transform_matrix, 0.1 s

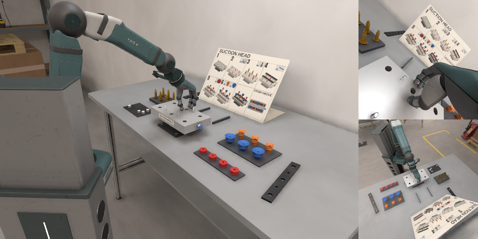R 383 -369 89, 0 0 -100, 64 -77 0, 31, tips 15 23 124, 24 70 125, 6 68 125. Base. Camera -639 -385 511, 90 4 -43, 4 -100 -1
matrix: 0.772 0.636 0.000 0.383 0.636 -0.772 -0.002 -0.369 -0.001 0.001 -1.000 0.089; gripper: 0.031; thumb: 0.015 0.023 0.124; index: 0.024 0.070 0.125; middle: 0.006 0.068 0.125
base: 0.000 0.000 0.000

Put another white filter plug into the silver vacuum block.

matrix: 0.772 0.636 0.001 0.383 0.636 -0.772 -0.002 -0.369 -0.001 0.002 -1.000 0.089; gripper: 0.029; thumb: 0.015 0.025 0.124; index: 0.024 0.071 0.125; middle: 0.006 0.067 0.125
